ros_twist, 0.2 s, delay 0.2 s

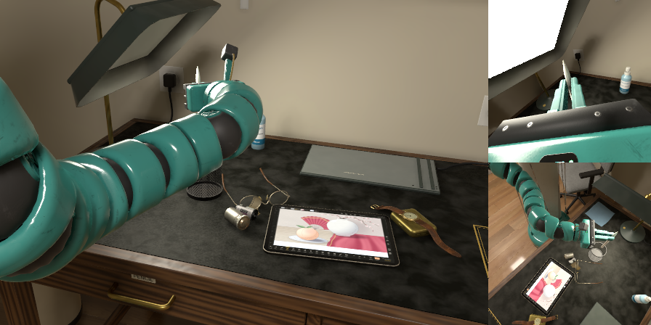R 561 359 244, 10 99 -12, 99 -10 -1, 9. Camera 188 -514 513, 44 79 -42, 88 -48 2

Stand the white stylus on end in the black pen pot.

twist: {linear: {x: -0.001, y: 0.016, z: -0.077}, angular: {x: 0.00, y: 0.00, z: 0.00}}
gripper: {position: 0.000}
